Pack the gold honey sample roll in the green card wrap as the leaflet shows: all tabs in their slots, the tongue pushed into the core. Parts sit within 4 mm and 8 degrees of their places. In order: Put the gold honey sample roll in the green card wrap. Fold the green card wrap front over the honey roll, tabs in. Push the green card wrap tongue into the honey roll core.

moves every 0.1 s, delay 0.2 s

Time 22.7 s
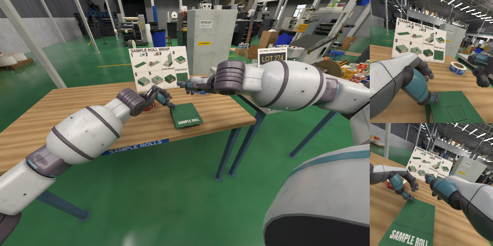C541 R504581377473593524480470593000t583618598i533600630m507605637e639553326 L475593396565566538536518408046t523475653i530409654m506408654e389583255

Lt481514498
Lt480513498
Rt501500501i500501501
Rt510487509i499504509m500502502 Lt480511498
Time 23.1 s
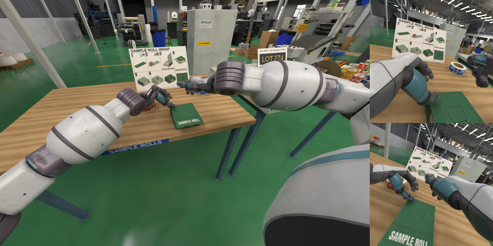C541 R504581377473593524480470593000t583618598i533600630m507605637e639553326 L475593396565566538536518408048t523477654i530409654m506408654e389583255

Rt513452532i498513520m500508508
Rt490416549i497527520m500514513
Rt442395543i498523511m499520513 Lt480510497
Rt429417521i498510503m499513507
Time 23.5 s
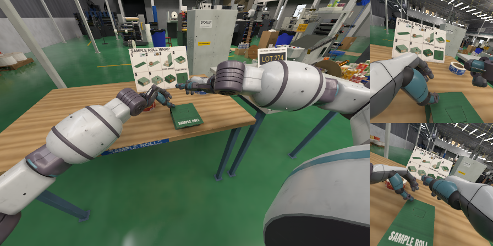C541 R504581377473593524480470593004t596587620i532612647m507611643e639553326 L475593396565566538536518408048t522477654i530409654m506408654e389583256

Rt450455503m500506503
Rt479481496i500500501m500504501 Lt480509498
Rt492493498m500503501
Lt479508498
